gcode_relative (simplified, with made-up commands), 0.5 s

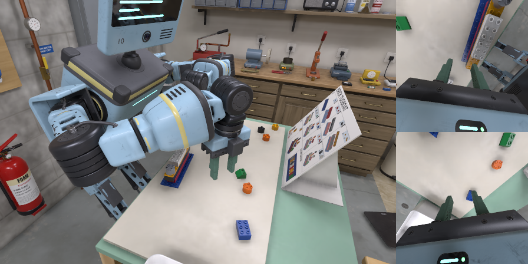R 551 -242 181, 0 0 -100, 59 81 0, 44. L 386 -39 122, 0 0 -100, -99 -17 0, 44. Base. Camera 648 -690 571, -30 80 -52, 93 37 3

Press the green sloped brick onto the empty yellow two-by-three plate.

T1 G91 G1 X7.5 Y56.4 Z-32.4 A0.0 B0.0 C18.9 S44.3
T2 G91 G1 X73.8 Y83.1 Z-13.2 A-0.2 B0.1 C5.3 S43.8
